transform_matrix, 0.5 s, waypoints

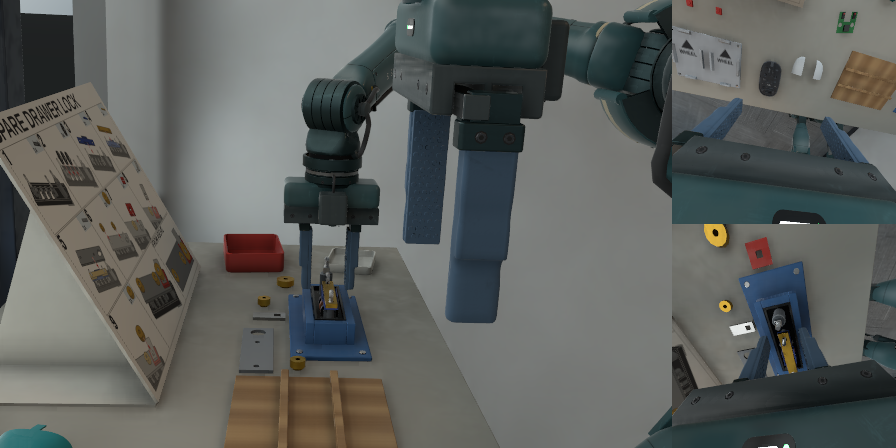R 455 -200 58, -1 1 -100, -100 -1 1, 41. L 438 342 253, 0 0 -100, 0 -100 0, 110. Base. Camera 521 709 360, -8 -97 -25, -100 7 5
right matrix: 0.005 -1.000 -0.007 0.455 -1.000 -0.005 0.007 -0.200 -0.007 0.007 -1.000 0.058; gripper: 0.041
left matrix: 1.000 0.000 0.000 0.438 0.000 -1.000 0.000 0.342 0.000 0.000 -1.000 0.253; gripper: 0.110
base: 0.000 0.000 0.000

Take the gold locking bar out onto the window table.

right gripper: 0.029
